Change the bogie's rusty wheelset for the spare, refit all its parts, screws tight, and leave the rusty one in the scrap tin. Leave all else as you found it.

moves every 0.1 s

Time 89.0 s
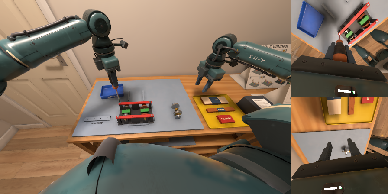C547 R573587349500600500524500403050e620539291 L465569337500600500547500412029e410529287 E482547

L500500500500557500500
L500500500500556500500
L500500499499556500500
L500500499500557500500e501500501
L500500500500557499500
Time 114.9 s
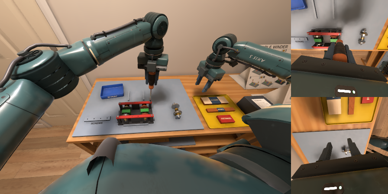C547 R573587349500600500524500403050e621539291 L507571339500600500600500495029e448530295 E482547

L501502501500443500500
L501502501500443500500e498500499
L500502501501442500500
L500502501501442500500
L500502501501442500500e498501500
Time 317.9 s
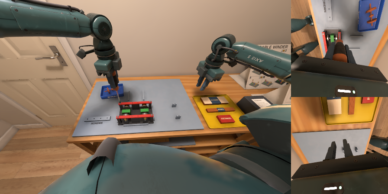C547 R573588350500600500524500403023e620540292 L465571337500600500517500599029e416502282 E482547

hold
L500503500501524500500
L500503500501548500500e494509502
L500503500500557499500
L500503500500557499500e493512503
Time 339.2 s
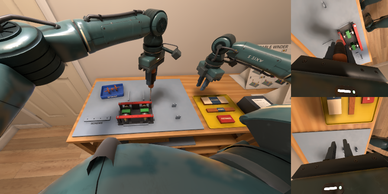C547 R573588350500600500524500403023e620540292 L507570339500600500449500414029e447519293 E482547

L501500499500443500500e501495499
L501500499500443500500
L500500499500443501500e502492498
L500500500500444500500
L501500500500444500500
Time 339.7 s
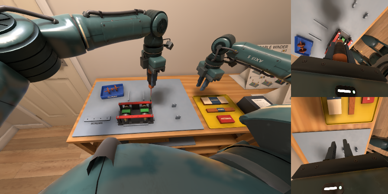C547 R573588350500600500524500403023e620540292 L507570339500600500551500414029e447516292 E482547

L501500500500443500500e502493497
L501499500500443501500
L501499500500443500500
L500500500500443500500e502493498
L500500500500443500500
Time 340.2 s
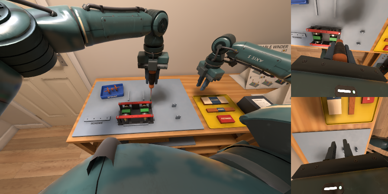C547 R573588350500600500524500403023e620540292 L507570339500600500600500504029e449512291 E482547

L501500501500443500500e504492497
L501500501500444500500
L500499501500444500500
L500500500500443500500e505491496
L500501500500447501500
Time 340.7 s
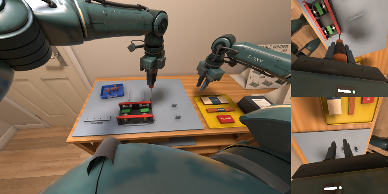C547 R573588350500600500524500403023e620540292 L508570339500600500545500589029e451508289 E482547

L500503500500467501500
L500506501500488500500
L499505500
hold
hold
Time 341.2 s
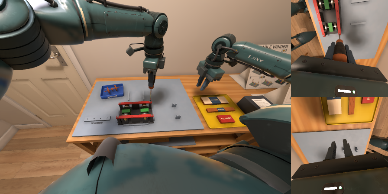C547 R573588350500600500524500403023e620540292 L507571339500600500526500596029e451507289 E482547

hold
L501503500500524500500
L501503500500548500500e497507503
L500503500500557499500
L500503500499558499500
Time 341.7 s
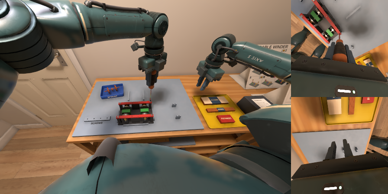C547 R573588350500600500524500403023e620540292 L507571339500600500580500560029e450510290 E482547

L500503500500558499500e495508504
L500503499500558499500
L500503499500558499500e496507503
L500503500500559499500
L500503500499559499500
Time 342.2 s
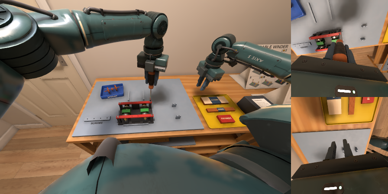C547 R573588350500600500524500403023e620540292 L507571339500600500591500458029e448513292 E482547

L500503500499558499500e498507503
L500503500499558499500
L501503499500558499500
L501503499500558499500e497506502
L500503500499558499500
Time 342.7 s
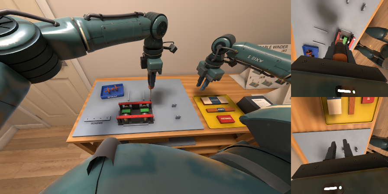C547 R573588350500600500524500403023e620540292 L507571339500600501506501400029e447517293 E482547

L500503500499558500500
L501503500499559500500e500506501
L500503500499559500500
L500503500499558500500
L500503500499558500500e500507502
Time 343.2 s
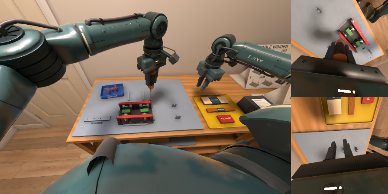C547 R573588350500600500524500403023e620540292 L507571339500600501415500447029e447520293 E482547

L500503500499558500500
L500503500499558500500e501504501
L500503500499554500500
L500499500499534500500
L500495499499509500500
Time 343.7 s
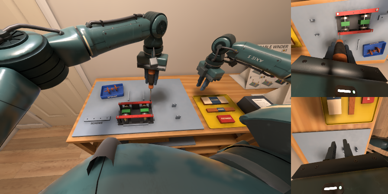C547 R573588350500600500524500403023e620540292 L507571339500600500403500526029e447522294 E482547

L500495499500480500500
L500497499500456501500e502495499
L499500500500445501500
L500500500500443500500e500495499
L500500500500443500500
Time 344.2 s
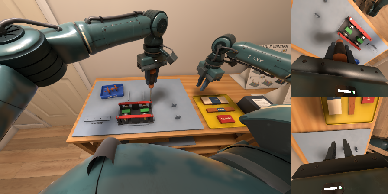C547 R573588350500600500524500403023e620540292 L507570339500600500418500443029e447520293 E482547

L499499499500444500500e500494499
L500500499500444501500
L500500499500443500500
L501500499500443500500e501494499
L500500499500443500500
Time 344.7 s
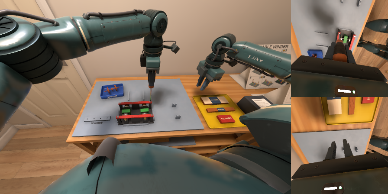C547 R573588350500600500524500403023e620540292 L507570339500600500510500401029e447517293 E482547

L501500499500444501500e503493498
L501500500500444500500
L501499500500443500500e502493498
L500500500500443500500
L501500500500443500500
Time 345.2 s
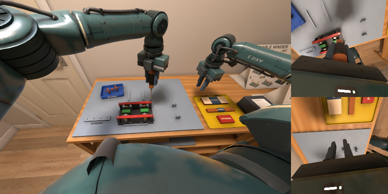C547 R573588350500600500524500403023e620540292 L507570339500600500592500461029e448514292 E482547

L501500500500443500500e504492497
L500499500500444500500
L500499501500444500500
L500500501500443500500e504492497
L501500501500443500500
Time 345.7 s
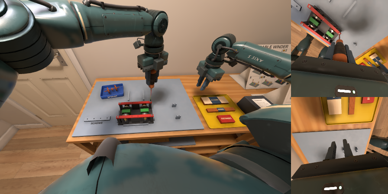C547 R573588350500600500524500403023e620540292 L508570339500600500578499562029e450510290 E482547

L501500500500443501500
L500501500500447500500e505493497
L499503501500467500500
L499506500500489500500
L500505500500498500500
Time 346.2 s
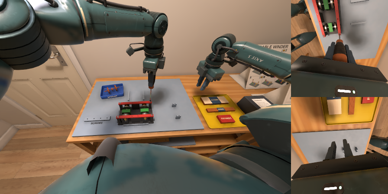C547 R573587350500600500524500403023e620540292 L507571339500600500528500596029e452507289 E482547

hold
hold
L501503500500525500500
L501503499500549500500e496507504
L500503500500557499500
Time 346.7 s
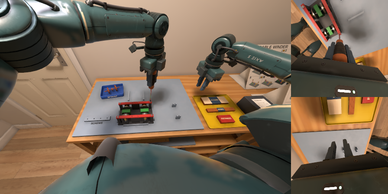C547 R573588350500600500524500403023e620540292 L508571339499600501567500574029e451509290 E482547

L500503500499557499500e495508503
L500503500499558499500
L500503499500558499500
L500503499500558499500e494508503
L500503499500558499500
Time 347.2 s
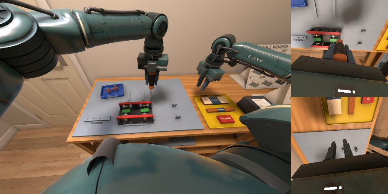C547 R573588350500600500524500403023e620540292 L507571339500600501597500478029e449513291 E482547

L500503500499558499500e497507502
L500503500499558499500
L501503499499559499500
L501503499500558499500e497508503
L500503500499558499500
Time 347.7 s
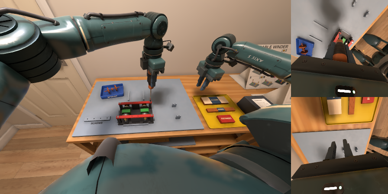C547 R573588350500600500524500403023e620540292 L507571339500600501527501404029e447516292 E482547

L500503500499558499500e498506502
L500503500499558500500
L501503499499558500500
L501503500499558500500e501508502
L500503500499558500500
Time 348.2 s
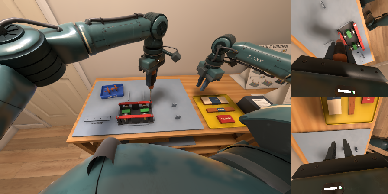C547 R573588350500600500524500403023e620540292 L507571339500600501429500430029e447519293 E482547

L500503500499558500500e500505501
L500503500499559500500
L500503500499559500500
L500502500499554500500e501504501
L500499500499534500500
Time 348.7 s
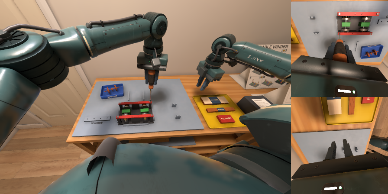C547 R573588350500600500524500403023e620540292 L507571339500600500403500523029e447522294 E482547

L500495499499509500500
L500494499500479500500
L500497499500455501500
L499500500500445501500e500494498
L499500500500444500500
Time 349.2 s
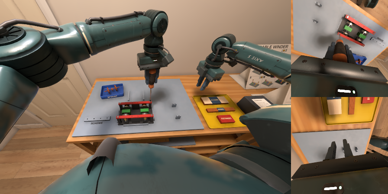C547 R573588350500600500524500403023e620540292 L507570339500600500407500462029e447520293 E482547

L499499499500444500500
L500500499500443500500e500495499
L500500499500443501500
L501500499500443501500
L501500499500443500500e501493498
